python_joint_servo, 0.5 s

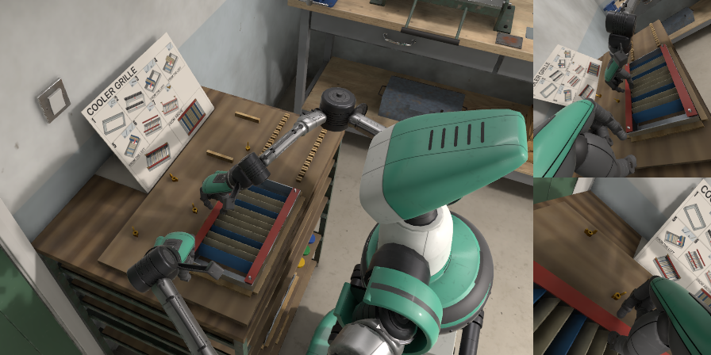R joints 100 26 -86 103 53 -85 76, 548 5 68, 2 -1 -100, 100 1 2, 11, tips 16 29 124, 16 65 125, 7 45 63, -10 43 56, -22 42 51. L joints 125 73 -94 100 128 -78 -40, 471 257 200, 0 -6 -100, -33 94 -6, 12, tips 15 -28 124, 15 -66 126, 7 -44 74, -10 -40 66, -21 -39 60. Torso joints 201. Base. Camera 121 662 1080, 26 -60 -75, -91 -40 1
right.servo_j([1.747, 0.449, -1.498, 1.792, 0.933, -1.490, 1.330])
right.gripper.move(0.011)
right.move_thumb(0.016, 0.029, 0.124)
right.move_index(0.016, 0.065, 0.125)
right.move_middle(0.007, 0.045, 0.063)
right.move_ring(-0.010, 0.043, 0.056)
right.move_little(-0.022, 0.042, 0.051)
left.servo_j([2.188, 1.280, -1.644, 1.747, 2.233, -1.365, -0.706])
left.gripper.move(0.012)
left.move_thumb(0.015, -0.028, 0.124)
left.move_index(0.015, -0.066, 0.126)
left.move_middle(0.007, -0.044, 0.074)
left.move_ring(-0.010, -0.040, 0.066)
left.move_little(-0.021, -0.039, 0.060)
torso.move(0.201)
base.move(0.000, 0.000, 0.000)

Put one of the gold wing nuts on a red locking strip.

right.servo_j([1.791, 0.440, -1.439, 1.770, 1.001, -1.539, 1.285])
right.gripper.move(0.017)
right.move_thumb(0.015, 0.025, 0.124)
right.move_index(0.015, 0.070, 0.125)
right.move_middle(0.006, 0.044, 0.072)
right.move_ring(-0.010, 0.041, 0.062)
right.move_little(-0.022, 0.040, 0.055)
left.move_thumb(0.015, -0.027, 0.124)
left.move_index(0.015, -0.066, 0.125)
left.move_ring(-0.010, -0.041, 0.066)
